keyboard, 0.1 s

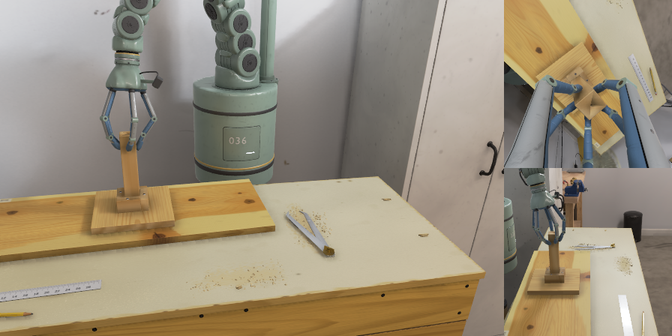R -305 393 1012, -4 97 -25, -97 -10 -24, 32, tips 0 -28 191, 24 -8 190, 11 15 189, -11 16 189, -21 -7 190. Camera 600, 1 40 92, 100 -3 0

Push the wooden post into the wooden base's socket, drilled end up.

> z9
